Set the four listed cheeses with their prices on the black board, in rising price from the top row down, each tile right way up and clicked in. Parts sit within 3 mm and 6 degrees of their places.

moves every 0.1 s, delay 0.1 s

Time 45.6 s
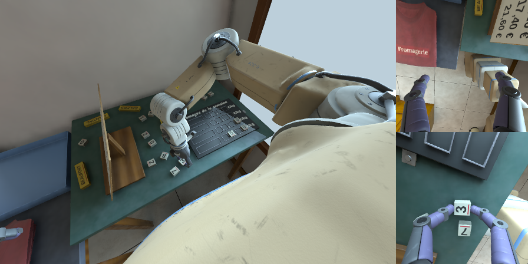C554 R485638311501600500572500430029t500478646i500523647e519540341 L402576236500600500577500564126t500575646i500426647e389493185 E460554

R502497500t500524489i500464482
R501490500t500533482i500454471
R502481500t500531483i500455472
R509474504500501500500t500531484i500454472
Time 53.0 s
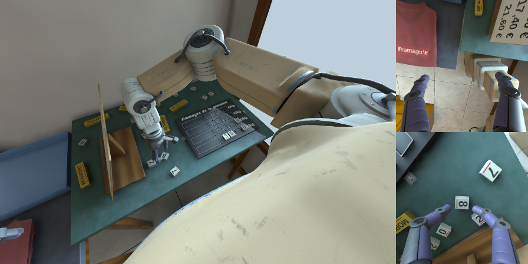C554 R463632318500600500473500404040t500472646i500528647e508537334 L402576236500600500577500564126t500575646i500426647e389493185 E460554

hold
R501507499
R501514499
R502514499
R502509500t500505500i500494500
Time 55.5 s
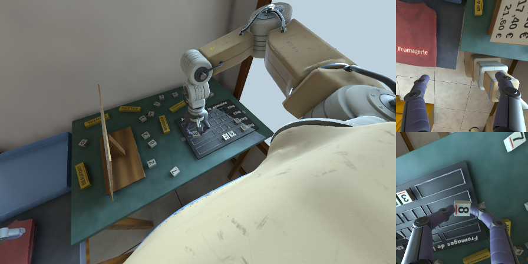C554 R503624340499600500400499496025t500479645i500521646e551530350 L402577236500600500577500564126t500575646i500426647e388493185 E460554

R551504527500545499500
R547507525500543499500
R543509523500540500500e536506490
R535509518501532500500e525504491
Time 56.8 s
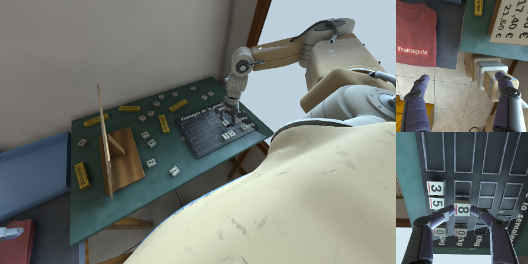C554 R538630359500600501452499588025t500479645i500521646e583536344 L402576236500600500577500564126t500575646i500426647e388493185 E460554

R499507498500501500500
R500508498
R500506499
R500505499
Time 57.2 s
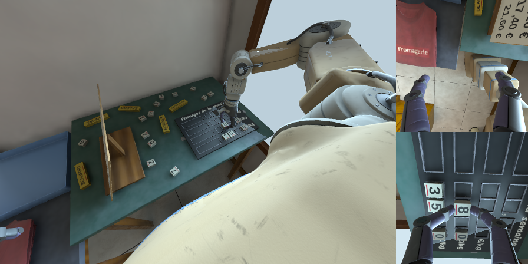C554 R538633359500600500453500588025t500479645i500521646e582537345 L402576236500600500577500564126t500575646i500426647e388493185 E460554

R500505499
R500506499
R500507499
R500506499
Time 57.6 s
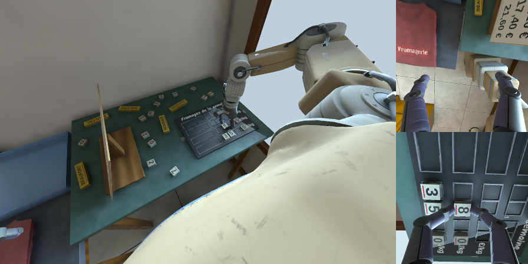C554 R538636359500600501453499588025t500479645i500521646e582538345 L402576237500600500577500564126t500575646i500426647e388493185 E460554

hold
hold
R500503499t500517494i500474490
R500500499t500501500i500500501
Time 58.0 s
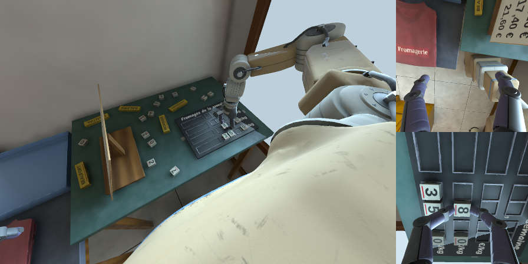C554 R538636360500600501453499588025t500479645i500521645e581538346 L402576237500600500577500564126t500575646i500426647e388493186 E460554

R500498499t500498500i500502500
R500496499t500497500i500504500
R500489498t500497500i500503500
R499482497
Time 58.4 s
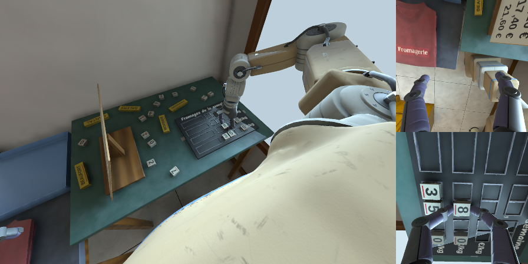C554 R538635359500600500453500588031t500476645i500523646e582538345 L402576237500600500577500564126t500575646i500426647e388493185 E460554

R492481493500495500500i500503500
R482482489500490500500t500498500i500503500
R470484482500484500500e474490508
R459487475500478500500t500498501e463489511
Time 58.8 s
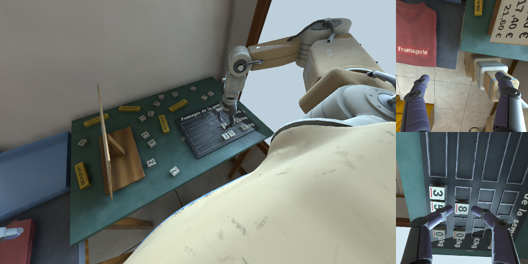C554 R534628357499600501447499585036t500474645i500526646e581535345 L402576236500600500577500564126t500575646i500426647e388493185 E460554

R452490471500475500500
R449492470500474500500t500499501i500501501
R450494470500474500500
R449496469499473500500i500501500
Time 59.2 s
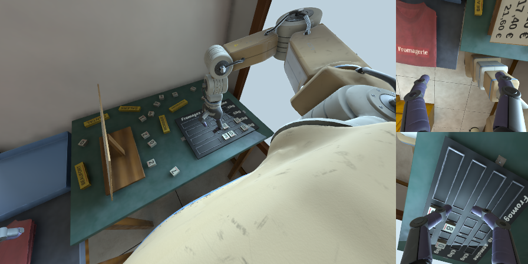C554 R514624346499600501420499560039t500472646i500528646e562532350 L402576236500600500577500564126t500575646i500426647e388493185 E460554

R449498469499473500500e441496494
R450499470500474501500
R450499470500474501500
R450501470500474500500
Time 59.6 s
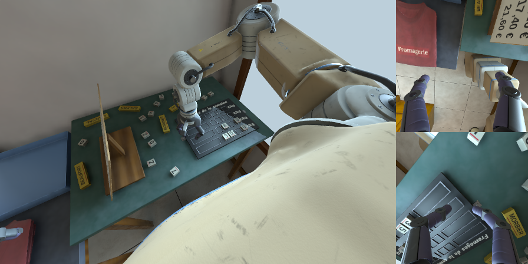C554 R491623333500600500403500522040t500471646i500528646e536530348 L402576236500600500577500564126t500575646i500426647e389493185 E460554

R449503469500473500500
R450506470500473501500e449502470
R454509472500475501500
R458510475500477501500
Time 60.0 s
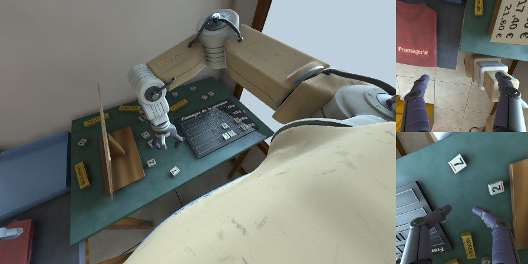C554 R468625320500600500402500482041t500471646i500528646e513531337 L402576236500600500577500564126t500575646i500426647e389493185 E460554

R466510480500482501500
R475510484500486501500
R486507491500491501500
R493503496500495501500
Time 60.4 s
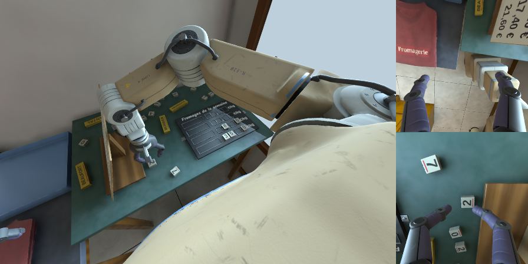C554 R452631310500600499412500453041t500471646i500528646e497536322 L402577236500600500577500564126t500575646i500426647e389493185 E460554

R498500498500498501500
hold
hold
R502499500
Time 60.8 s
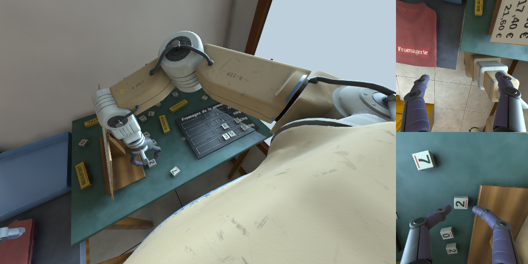C554 R450632309500600499413499450041t500471646i500528646e497536321 L402577236500600500577500564126t500575646i500426647e389493185 E460554

R502500500
R503507500
R503513500
R503513500
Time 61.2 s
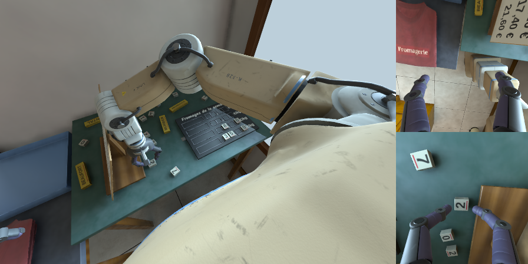C554 R450634309500600499413499450041t500471646i500528646e497537322 L402577236500600500577500564126t500575646i500426647e389493185 E460554

R502510500t500505500i500496500
R502505500
Rt500505500i500496500
Rt500505500i500496500
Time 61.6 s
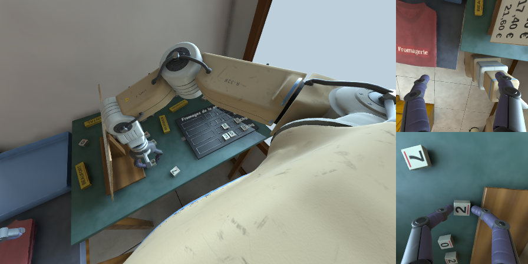C554 R451638310500600499413499450033t500476646i500525646e496541321 L402577236500600500577500564126t500575646i500426647e389493185 E460554

R501499500t500505500i500496500
Rt500503500i500499500
Rt500512495i500482494
R502497499t500524489i500465483
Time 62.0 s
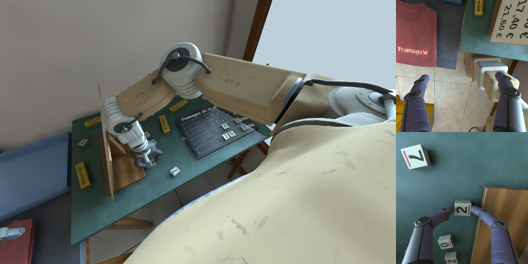C554 R450639310500600499413499450030t500479647i500525647e496541321 L402577236500600500577500564126t500575646i500426647e389493185 E460554

R502490499t500532482i500453472
R503481501500499500500
R512475505500495500500t500531483
R524474509500490500500e517475519
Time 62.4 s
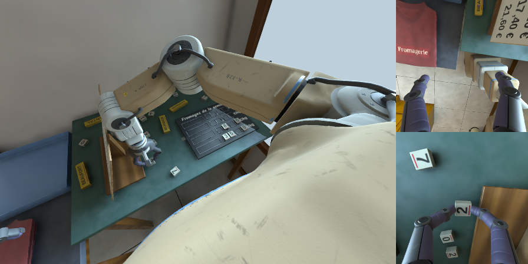C554 R452632310500600499415499448025t500481645i500523646e499536324 L402577236500600500577500564126t500575646i500426647e389493185 E460554

R539479516500484500500t500530484
R550486520500480500500
R558490524500477499500
R562492525500475499500
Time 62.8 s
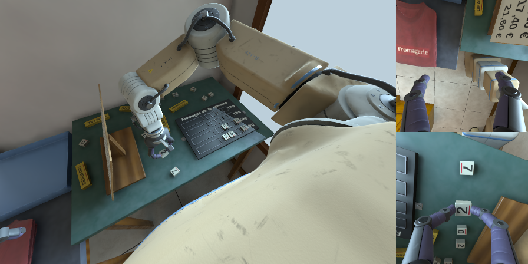C554 R469626317499600500430499429025t500481645i500523646e510529334 L402577236500600500577500564126t500575646i500426647e389493185 E460554

R563495525499474499500e554487526
R565497526499473499500e557489521
R564498525500474499500e559498517
R564498526500474499500e567505514
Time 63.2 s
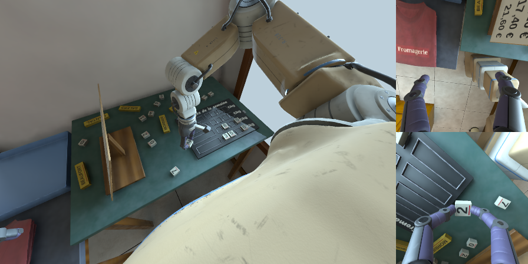C554 R499623330499600499468499405025t500481645i500523646e541522348 L402576236500600500577500564126t500575646i500426647e389493185 E460554

R563500525500474499500e571513508
R563501526500473499500e571514500
R563503525501474499500
R562505525501474499500
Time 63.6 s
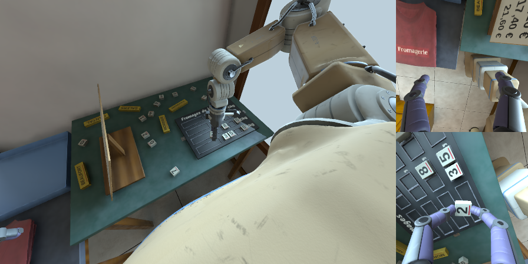C554 R523624339500600499502499400025t500481645i500523646e565526349 L402576236500600500577500564126t500575646i500426647e388493185 E460554

R559507523500475499500
R554508522500477499500
R544509517501481499500
R533508513501485499500
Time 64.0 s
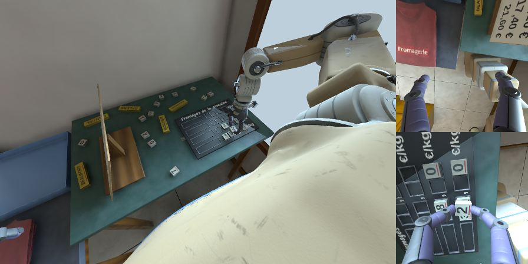C554 R549628350500600499539499408025t500481645i500523646e595534338 L402576236500600500577500564126t500575646i500426647e388493185 E460554

R520505507501490499500
R511503504501495500500e507507495
R504500501501498500500
hold
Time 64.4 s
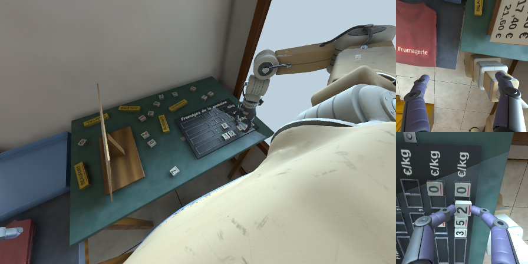C554 R555630353500600499548499412025t500481645i500523646e599536335 L402576237500600500577500564126t500575646i500426647e388492185 E460554

hold
hold
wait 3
R498498498
hold
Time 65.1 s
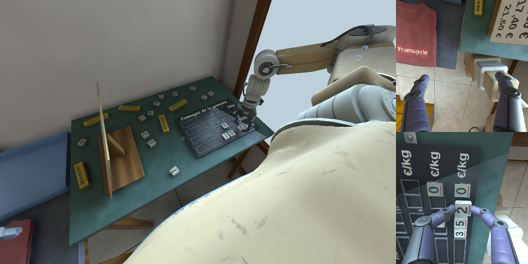C554 R556629353500600500548500412025t500481645i500523646e599536335 L402575237500600500577500564126t500575646i500426647e388493185 E460554

hold
hold
R500503499
R500507501500501500500
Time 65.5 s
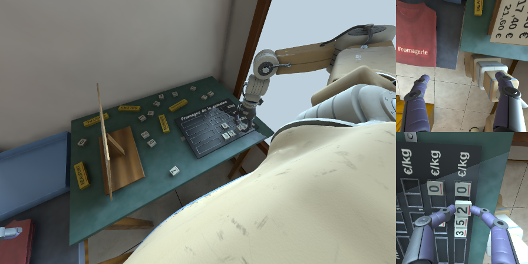C554 R555629353500600500548500412025t500481645i500523646e599536335 L402575237500600500577500564126t500575646i500426647e388493185 E460554

R500508501
R500506499
R500505498
R500505499e498505501 Le499500501
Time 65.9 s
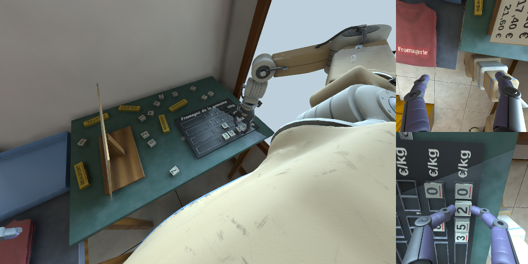C554 R555633353501600499547499412025t500481645i500523646e597536336 L402575236500600500577500564126t500575646i500426647e388493185 E460554

R500506499
R501507498
R500506498
hold
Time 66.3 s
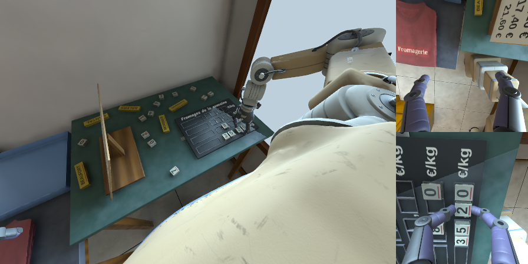C554 R555635354501600500547499412025t500481645i500523645e597538337 L402576237500600500577500564126t500575646i500426647e388493185 E460554

hold
R500503498t500517493i500474490
R500500498t500499500i500499500
R500498498t500498500i500502500
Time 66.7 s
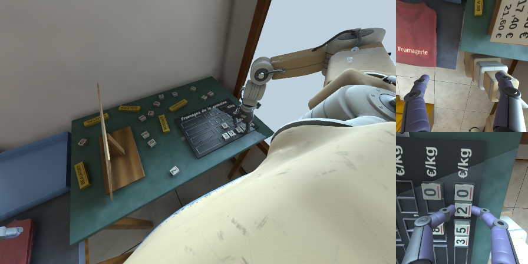C554 R555635354501600500547499412026t500481645i500523645e597538337 L402576237500600500577500564126t500575646i500426647e388493185 E460554

R500495498t500496500i500503500
R500489498t500497500i500503500
R498483498
R489481497500504500500t500496500i500501500
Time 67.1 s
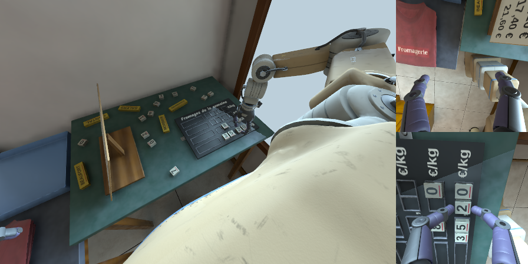C554 R555632353500600500547500412033t500477645i500526646e598538336 L402576236500600500577500564126t500575646i500426647e388493185 E460554

R477481495500508500500t500496501i500501501
R461484493500513500500t500496501
R448487491500517500500
R441490489500519500500
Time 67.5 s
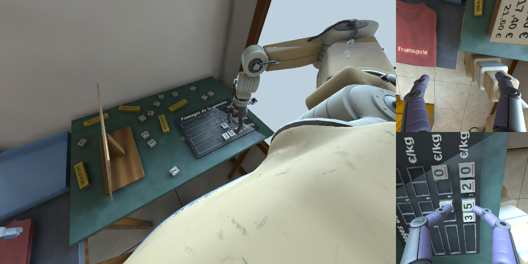C554 R542625351500600500533500406039t500472646i500528646e591535340 L402576237500600500577500564126t500575646i500426647e388493185 E460554

R437492488500521500500t500499500
R435494487499522500500
R437496487500522501500e435492508
R435497487500522501500e433489502
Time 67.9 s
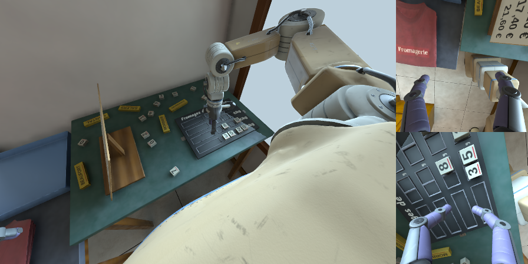C554 R511623346501600499499499400040t500471646i500528647e559531350 L402576236500600500577500564126t500575646i500426647e388493185 E460554

R435498488500522501500e435495496
R435499489500522501500
R436501488500521501500
R437504487501521500500e436504476
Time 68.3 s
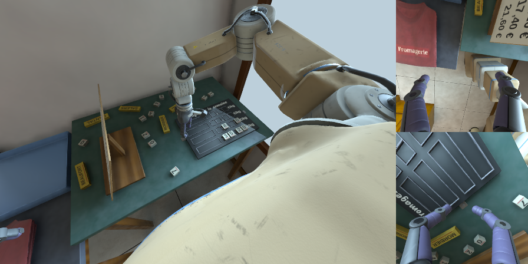C554 R486624342500600499470499405040t500471646i500528647e537531348 L402576236500600500577500564126t500575646i500426647e388493185 E460554

R438506488501521500500e437505470
R440507490501520501500e442511464
R447510491501518501500
R458511492501515501500
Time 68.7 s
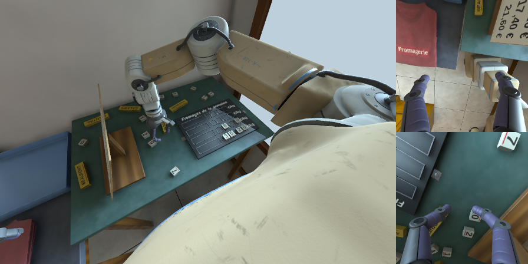C554 R456628337501600499439500420040t500471646i500528647e505536330 L402576236500600500577500564126t500575646i500426647e389493185 E460554

R469510495501512501500
R482506497501507501500
R490503498501504502500
R497501500
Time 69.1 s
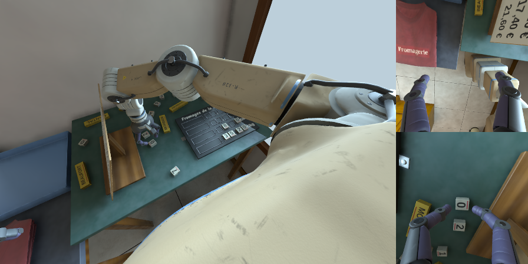C554 R446631335500600499430500428040t500471646i500528647e495541319 L402576236500600500577500564126t500575646i500426647e389493185 E460554

hold
hold
R503498499500500500500
hold
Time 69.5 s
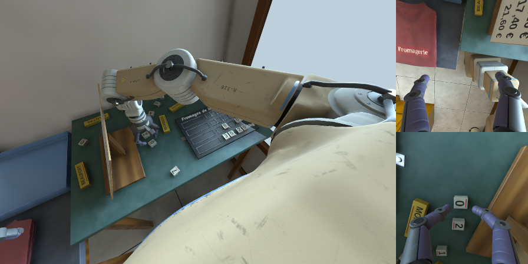C554 R445631335500600499429499429040t500471646i500528647e494542317 L402576236500600500577500564126t500575646i500426647e389493185 E460554

hold
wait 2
R504499499
R506499499
R506499500
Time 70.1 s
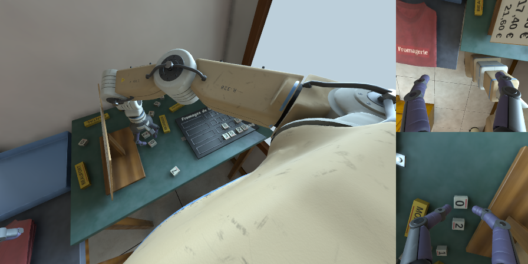C554 R445631335500600499429499429040t500471646i500528647e494542318 L402576236500600500577500564126t500575646i500426647e389493185 E460554

hold
hold
R503499498
R503506498
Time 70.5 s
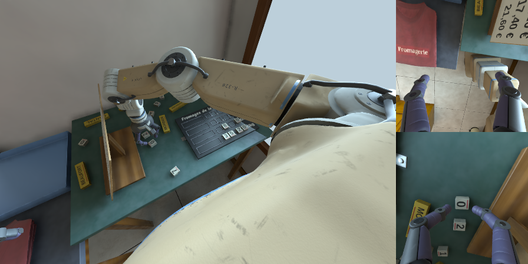C554 R446631336500600499429499429040t500471646i500528647e495542318 L402576236500600500577500564126t500575646i500426647e389493185 E460554

R503513499
R503513499
R503508499t500505500i500495500
R503505499
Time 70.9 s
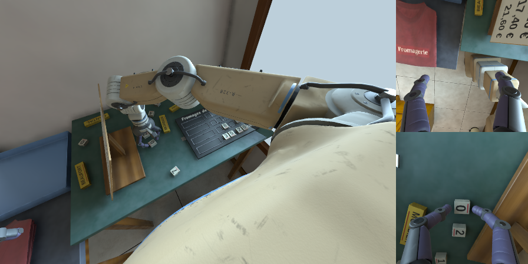C554 R446637336500600499430499429040t500471646i500528647e494545317 L402576236500600500577500564126t500575646i500426647e389493185 E460554

Rt500505500i500495500
Rt500505500i500495500
R503499499t500505500i500495500
Rt500505498i500491497
Rt500517493i500473488
